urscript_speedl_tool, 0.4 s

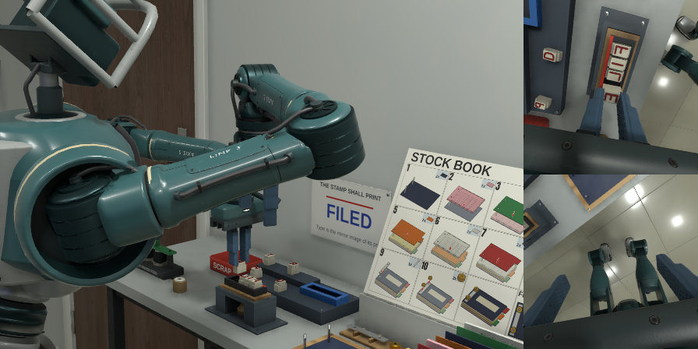R -6 347 1264, 0 100 0, 35 0 -94, 110. L -44 528 1544, 1 100 0, -75 1 -66, 18. Base. Camera 651, 0 22 97, 100 -1 0

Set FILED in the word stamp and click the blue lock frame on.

speedl(in_tool([0.000, 0.000, 0.000, 0.00, 0.00, 0.00]), a=5) # right
rq_move(0) # right
speedl(in_tool([-0.001, 0.000, 0.023, 0.00, 0.00, 0.02]), a=5) # left
rq_move(230) # left
set_base([0.000, 0.000, 0.000])
